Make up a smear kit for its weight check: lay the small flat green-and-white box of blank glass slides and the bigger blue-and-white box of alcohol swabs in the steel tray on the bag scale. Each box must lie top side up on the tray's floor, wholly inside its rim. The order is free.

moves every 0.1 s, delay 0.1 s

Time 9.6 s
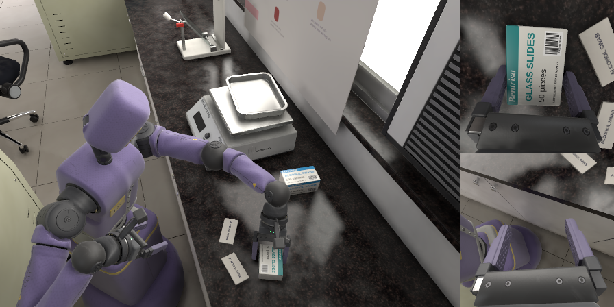C545 R453683357552559562573507432068e392690304 L526704351493587451401500515068e488669413

L497499502500500500497
L497499503500500500497
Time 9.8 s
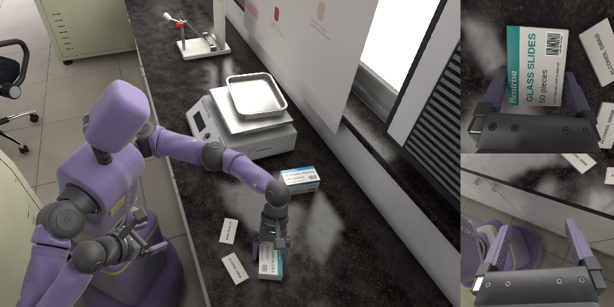C545 R453683357552559562573507432068e392690304 L526704351492587451401499515065e488668413

L497499503500500500497
L497500503500500500497
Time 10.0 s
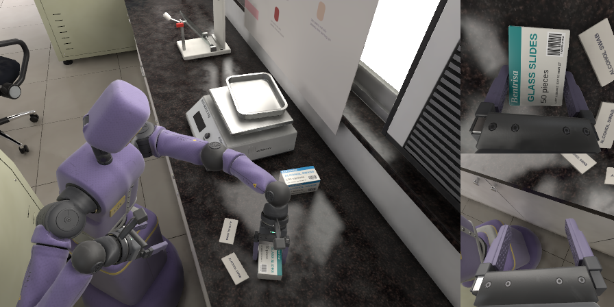C545 R453683357552559562573507432068e392690304 L526704351492587451401499515064e488668413

L497500502500500499497
hold
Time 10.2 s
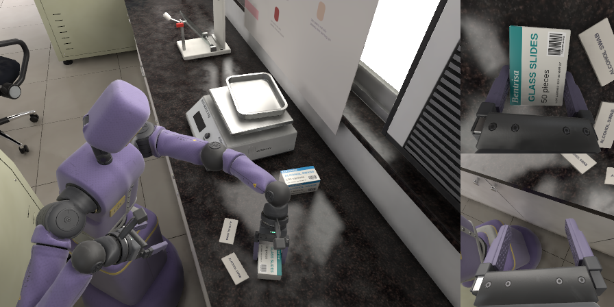C545 R453683357552559562573507432068e392690304 L526704351492587451401500515062e488668413

L497500502500500500497
L497500503499500500497
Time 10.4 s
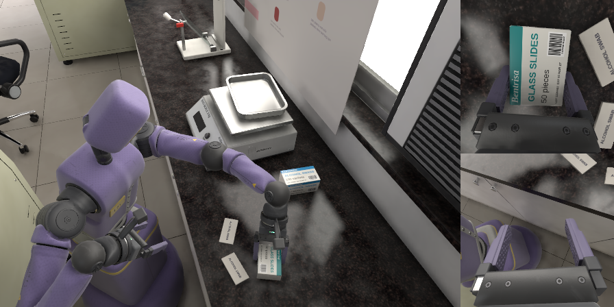C545 R453683357552559562573507432068e392690304 L526704351493587451401500515061e488668413

L497500503499500500497
L497500502500500501497
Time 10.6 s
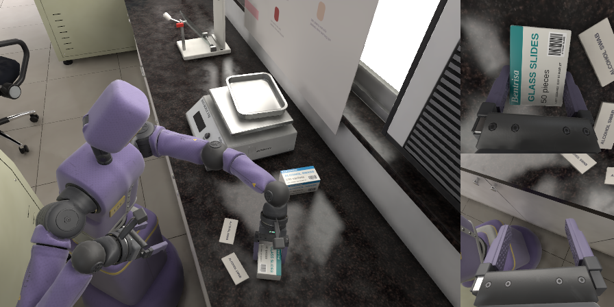C545 R453683357552559562573507432068e392690304 L525704351493586450401500515061e488669414

L497499502500500501497
L497500502500500500497
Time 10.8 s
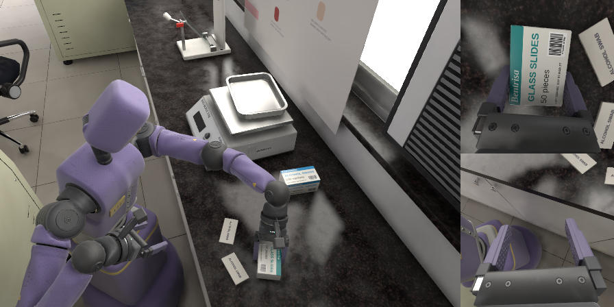C545 R453683357552559562573507432068e392690304 L525704351492586450401500515061e488669413

L497500502500500500497
L497500502500500500497
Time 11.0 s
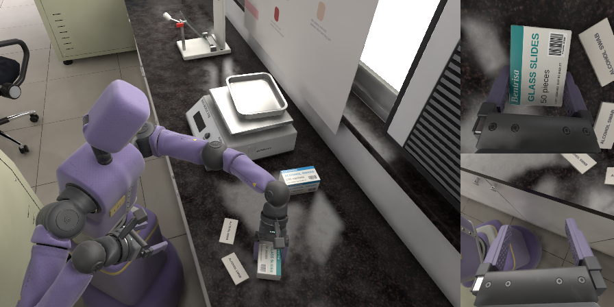C545 R453683357551559562573507432068e392690304 L525704351493586450401500515060e488669414

L496490503500499500497
L495473504500498500497
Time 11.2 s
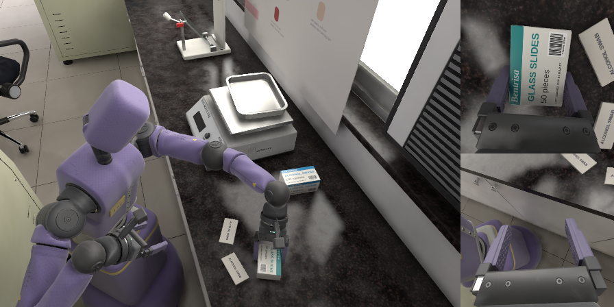C545 R453683357552559562573507432068e392690304 L525704351493586450401500515060e488669414

L492458506500494500497
L488450509500487500497
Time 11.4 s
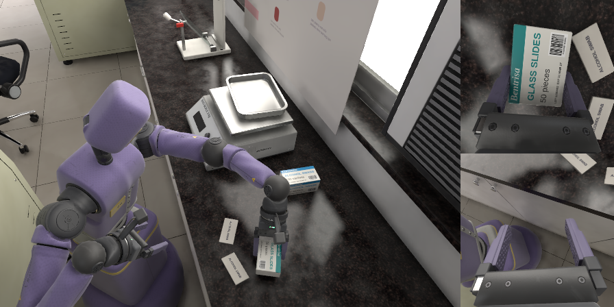C545 R453683357551559562573507432068e392690304 L525697351494587450401500512060e488666415

L485447512500483500497
L484448512500482500497
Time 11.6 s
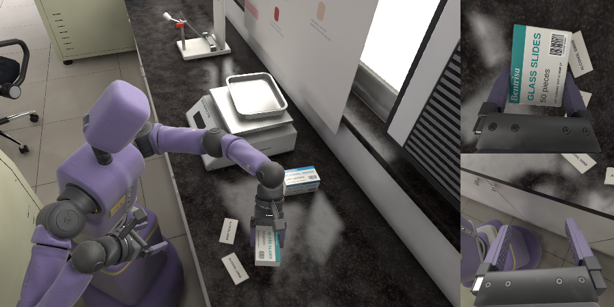C545 R453683357552559562573507432068e392690304 L522685353500587450400500501060e489661419

L487460509500486500497
L493481505499494500497
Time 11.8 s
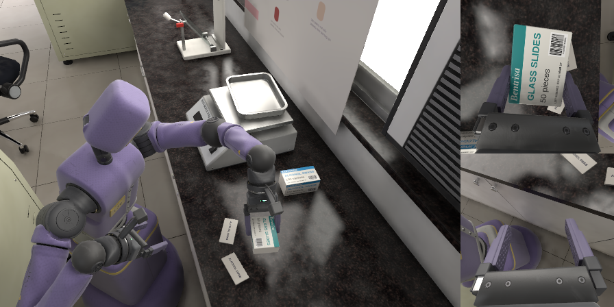C545 R453683358551559562573507433068e392690304 L519675355507587451401501488060e488655423

L497495502499499501497
L499499501500500501497
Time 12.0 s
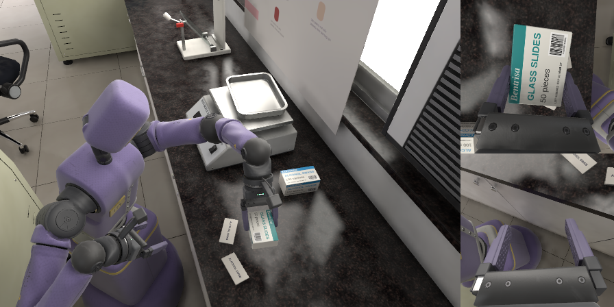C545 R453683357551559562573507432068e392690304 L518672356508587451401500485060e488652424

L499499501500500500497
L498499502499500499497
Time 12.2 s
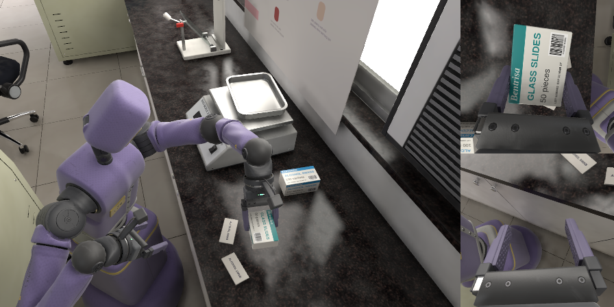C545 R453683357551559562573507432068e392690304 L518672356507587451401500485060e488652424

L498499502499500500497
L499499502500500500497
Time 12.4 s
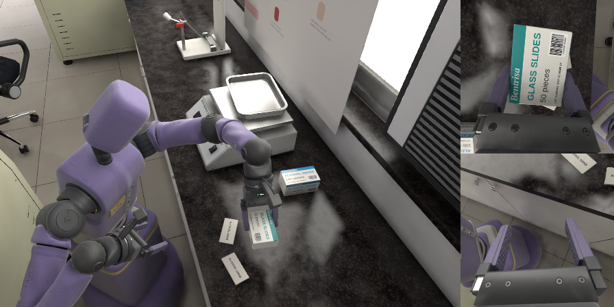C545 R453683357552559562573507432068e392690304 L518672356508586450401500485060e488652424

L499499501500500500497
L498499501500500500497
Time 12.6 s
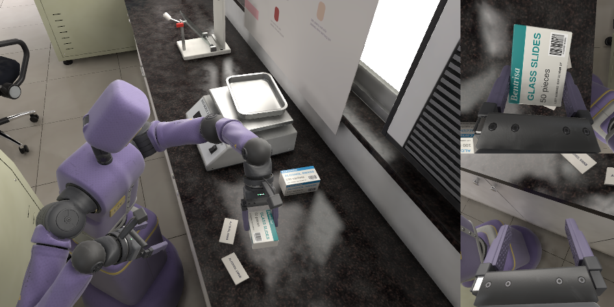C545 R453683357552559562573507432068e392690304 L518672356508587451401500485060e488652424

R499498501 L498500501500500500497
R499496501e501497501 L499500502500500500497e500499498
